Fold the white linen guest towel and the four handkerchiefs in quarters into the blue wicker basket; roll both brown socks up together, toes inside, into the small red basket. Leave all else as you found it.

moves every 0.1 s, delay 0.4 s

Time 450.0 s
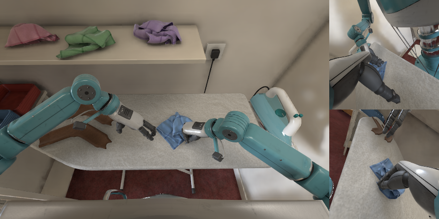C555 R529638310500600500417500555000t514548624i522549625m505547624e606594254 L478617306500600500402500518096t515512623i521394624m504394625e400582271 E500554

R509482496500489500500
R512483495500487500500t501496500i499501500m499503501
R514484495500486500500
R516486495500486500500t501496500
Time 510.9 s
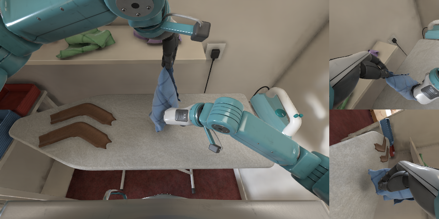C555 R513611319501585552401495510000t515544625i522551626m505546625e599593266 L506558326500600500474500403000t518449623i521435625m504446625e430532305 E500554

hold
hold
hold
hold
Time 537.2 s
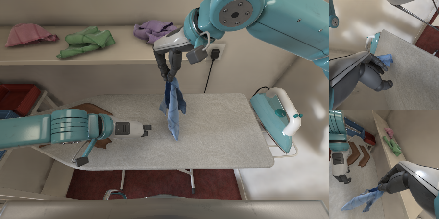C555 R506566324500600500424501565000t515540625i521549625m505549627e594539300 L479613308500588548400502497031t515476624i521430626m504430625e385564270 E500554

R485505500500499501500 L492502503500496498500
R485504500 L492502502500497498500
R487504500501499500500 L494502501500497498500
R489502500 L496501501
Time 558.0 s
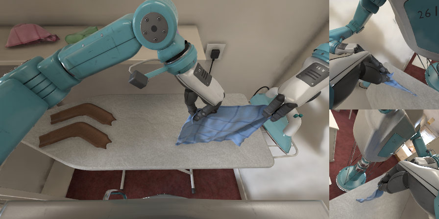C555 R572574298500600500411500454000t514541625i521548625m505549627e634544259 L524574299501600500406500535000t513461625i522453624m504452625e437554304 E500554

hold
R500500494 L500500494
R500501487500501500500 L499501487500501500500
R501502480500502500500 L499502480500502501500
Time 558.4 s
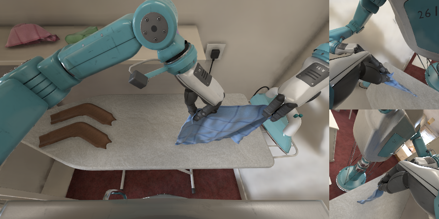C555 R572574298500600500411500454000t514541625i521548625m505549627e634544259 L524574299501600500406500535000t513461625i522453624m504452625e437554304 E500554

R501503475500503500500 L499503475
R501505473500504500500 L499505472499502500500
R500507473499504500500 L499507473499503500500
R500510476499504500500 L499511477
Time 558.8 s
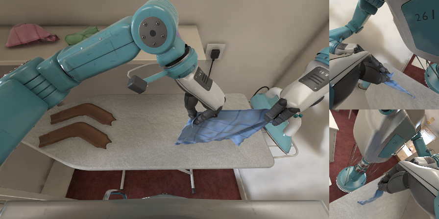C555 R572575295500600500411500454000t514541625i521548625m505549627e635543257 L524575296500600500407500536000t513461625i522453624m504452625e437554304 E500554

R500515481500504500500 L500515481
R501523485500504500500 L500523485499498500500
R500529489500504500500 L500529488500497500500
R500530495500504500500 L500530494500496500500
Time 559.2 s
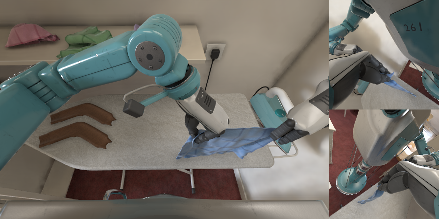C555 R572577283500600500408500460000t514541625i521548625m505549627e639538245 L524577283500600500408500539000t513461625i522453624m504452625e437556303 E500554

R500526501501504500500 L500526501501496500500
R500522511502505500500 L500522512502495500500
R500519521502506501500 L500519521502494499500
R500518528502506501500 L500518527502494500500
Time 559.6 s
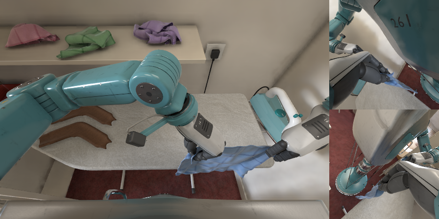C555 R572586277501600500406501465000t514541625i521548625m505549627e640534236 L524586278499600500407500537000t513461625i522453624m504452625e436562301 E500554

R501517531503506500500 L500518531502494500500
R501517530503507500500 L500518530502494500500
R500518527503507500500 L500518527503493499500
R500519525504508500500 L500518525504492499500
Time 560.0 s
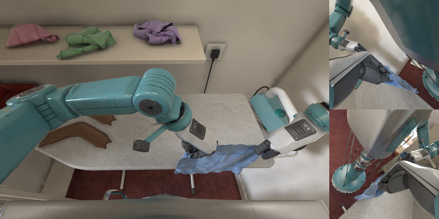C555 R572598283500600502404500473000t514541625i521548625m505549627e640536238 L524598283500600502404499528000t513461625i522453624m504452625e433567299 E500554

R500519524504509501500 L500519525504491499500
R501519524504509501500 L500519524504491499500
R500519523504509501500e497508508 L501519523504491499500
R500517521504509500500e497506508 L501517521504492499500
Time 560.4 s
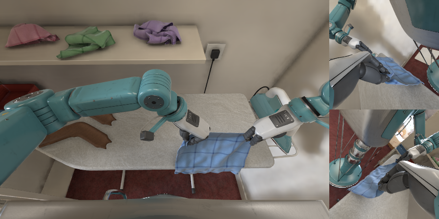C555 R572606296500600506401501483000t514541625i521548625m505549627e638544245 L524605296500600506402499519000t513461625i522453624m504452625e431570297 E500554

R501514518504507500500 L500515518503493499500
R500511513503505501500 L500511513503494499500e498502498
R500508509502504500500 L500508509502496499500
R500504505 L499504505
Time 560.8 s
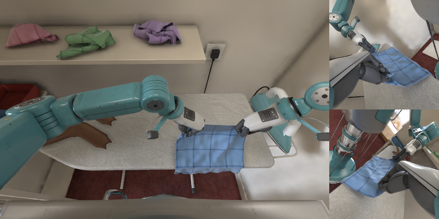C555 R572614306500599511400500497000t514541625i521548625m505549627e637548249 L524614307500599511400499505000t513460625i522453624m504452625e430573295 E500554

L499501502500499500500
L500500500
hold
hold
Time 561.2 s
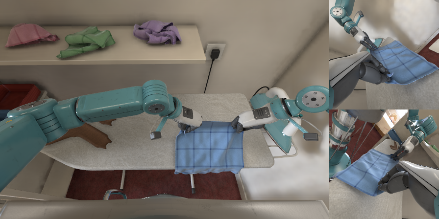C555 R572618311500599514400500503000t514541625i521549625m505549627e635551251 L524618312500599514400500498000t513460625i522453624m504452625e430574294 E500554

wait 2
R500500502500501501500 L500500502
R500501504500502501500 L499501504501499500500
R500502506501503501500 L499502506501497499500
R500502507501503501500 L499502508501496499500
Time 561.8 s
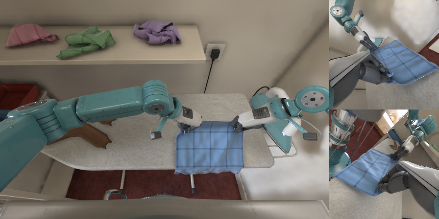C555 R572618312501599514400500504000t514541625i521549625m505549627e635551251 L524618312500599514400500498000t513460625i522453624m504452625e430575294 E500554

R500502509501504501500 L498503509501496499500
R499503511502505501500 L498503510502496499500
R499503510502504501500 L498503510502496499500
R500502508501504500500 L499503509501496499500
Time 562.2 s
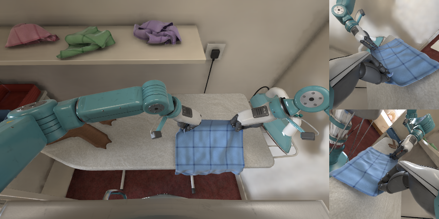C555 R572619314500599515400499507000t514541625i521549625m505549627e635552252 L524619314500599515400501495000t513460625i522453624m504452625e430575294 E500554

R500502507501503500500 L499502507501497499500
R500501505501502501500 L499501505
L499501502501499500500
R501500500500501500500 L499500501
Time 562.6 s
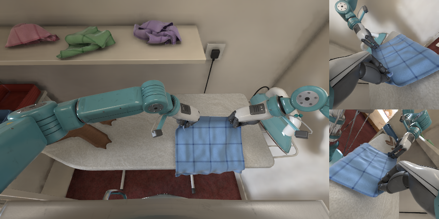C555 R572620318499599517401497512000t514541625i521549625m505549627e634553253 L523620318500599517400502490000t513460625i522453625m504452625e429576293 E500554

hold
hold
L499500500
hold
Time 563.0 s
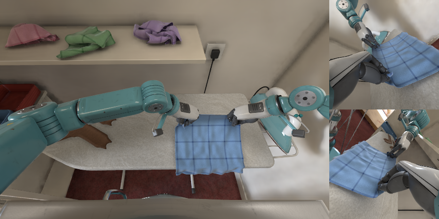C555 R572620320500598518401497515000t514541625i521549625m505549627e634554254 L523621320500598518401503488000t513460625i522453625m504452625e429576293 E500554

hold
hold
hold
hold
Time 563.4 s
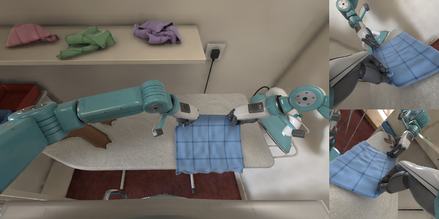C555 R572620320500598518401497515000t514541625i521549625m505549627e634554254 L523620320500598518401503488000t513460625i522453625m504452625e430576293 E500554

R501500497500499500500 L499500497499501500500
R501500493499497500500 L499500493499502500500
R501500489499494499500 L499500488499504501500
R501500485498492499500 L499500484498505501500
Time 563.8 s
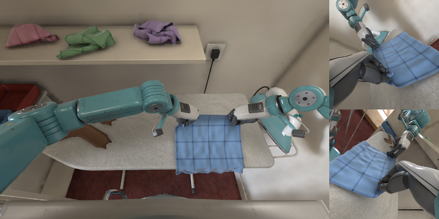C555 R572620320500598518401497515000t514541625i521549625m505549627e634554254 L523621320500598518401503487000t513460625i522453625m504452625e429576293 E500554

R501501481498491498500 L499500482498506501500
R501501480498490498500 L499500480498507501500
R501501479497489499500 L499500479497508501500
R501501480497488499500 L499500479497508501500
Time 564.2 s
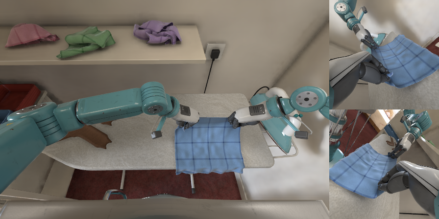C555 R572620316500599517400498509000t514541625i521549625m505549627e634553253 L523621316500599517400502492000t513460625i522453625m504452625e429576293 E500554

R501503481497488498500 L499502480497509501500
R500505481496487498500 L499505479496510501500
R500507480496487499500 L499508480496510501500
R500509481496487499500 L500509480496510501500
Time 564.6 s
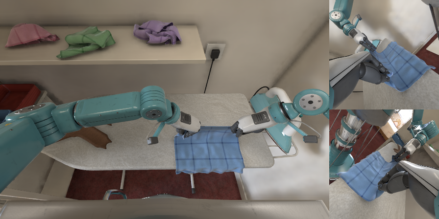C555 R572621307500599514400501493000t514541625i521549625m505549627e635552251 L523621307500599513400500503000t513460625i522453624m504452625e428576293 E500554

R501511481496487499500 L500511480496510501500
R501512482496486499500 L500512481497510501500
R500512483497486499500 L500512483497510500500
R500512484497487499500 L499512483497510500500
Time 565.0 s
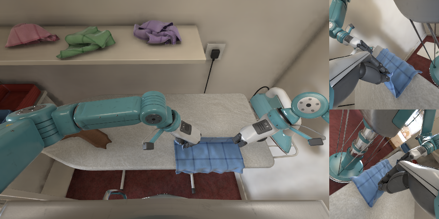C555 R572623299500600509403502474000t514541625i521548625m505549627e635552251 L522623298500600508402499517000t513460625i522453624m504451625e428577292 E500554

R500514484497487500500 L499513483497510501500
R500515485498487500500 L500515485498510501500
R501515488498489500500 L500515487498508500500
R501513491499492499500 L499513490499506500500
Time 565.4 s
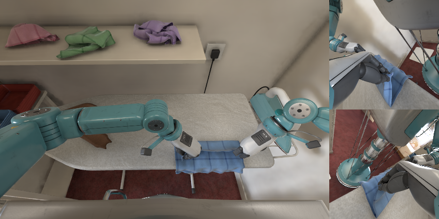C555 R573628291500600504411502455000t514541625i521548625m505549627e634555252 L522628290500600503405499532000t513460625i522453624m504451625e429579291 E500554

R500510494500495499500 L499511493500504500500
R500507496500496500500 L500508496500503500500
R500504498 L500504498
hold
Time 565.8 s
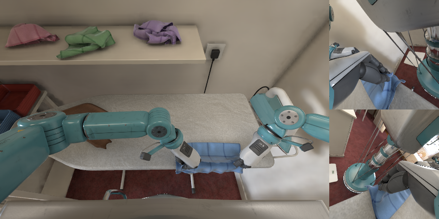C555 R573634285500600500419500441000t513541625i521548625m505549627e633559253 L522634284500600500410500543000t513460625i522454624m504451625e431581290 E500554

hold
hold
hold
R500501498 L500500498
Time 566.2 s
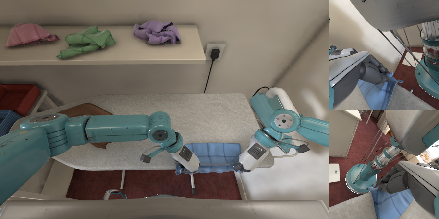C555 R573637283500600500423500436000t513541625i521548625m505549627e632560254 L522637282500600500412500548000t513460625i522454624m504451625e432582289 E500554

R500501496 L500501497
R500502496 L500502496
R500502497 L500502496
R500501498
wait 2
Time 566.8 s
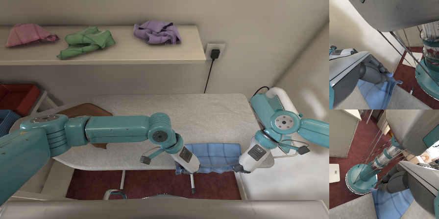C555 R573638283500600500423500436000t513541625i521548625m505549627e632560253 L522637281500600500412500547000t513460625i522454624m504451625e432582289 E500554

Rm500487492 Lt506466484
Rt504522490i499491496m499494495 Lt505476489i498511494m500504496
Rt503503497i500505499m499508499 Lt503495497i499495500m500493499
Rt502488500i501514501m500510498 Lt503509500i500485502m500485501
Rt502486500i500517500m501515499 Lt505512500i502483501m500486501
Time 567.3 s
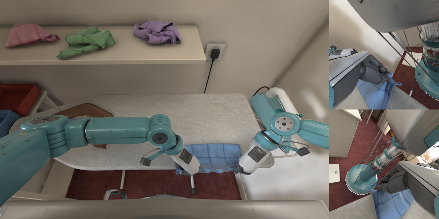C555 R573638282500600500423500436000t513541625i521548625m505549627e632560253 L522638280500600500412500547000t513460625i522454624m504451625e432583288 E500554

Rt503485501i499515500m501512500 Lt504514500i502484500m500489501
Rt501494500i499507500m500507500 Lt501507500i501493500m500496500
Rt500499500i500501500m500501500 Lt500502500i500498500
Li500502500m500501500
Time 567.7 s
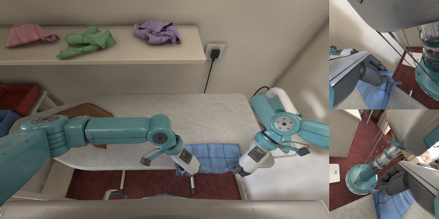C555 R573638282500600500423500436004t514537624i521556625m504556625e632560253 L522638280500600500412500547005t514462624i520444625m504441625e431583288 E500554

hold
Li500501500
hold
hold
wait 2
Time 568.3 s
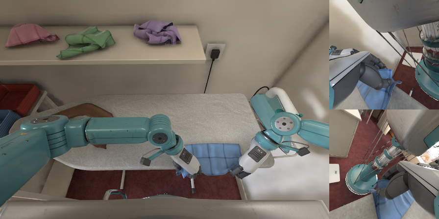C555 R573638282500600500423500436021t515528624i521565625m504565625e632560253 L522638280500600500412500547022t516472624i521435626m504435626e432583288 E500554

hold
R500497497 L500498497
R500494495 L500495494
R500490493500501500500 L500490493500499500500
R501487493500503500500 L500486494
R502482496499506500500 L498482496500497500500
R502478498499510500500 L495479498499494500500
R503478499500512500500 L493478499499493500500e489492504
R503480500500512500500 L493480499500493500500e489492504
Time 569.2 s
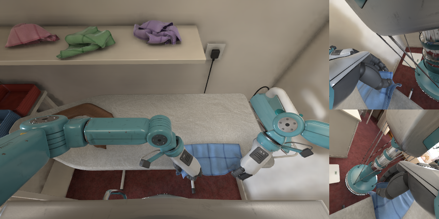C555 R573636280500600500422500437021t515528624i521565625m504565625e633558251 L522636278500600500412500547022t516472624i521435626m504435626e431583288 E500554

R502483501500513500500 L493483502500492500500
R502485502500513501500 L494485504500491500500
R502487504500513501500 L494486506500491500500
R502488506499513500500 L494487507500491500500
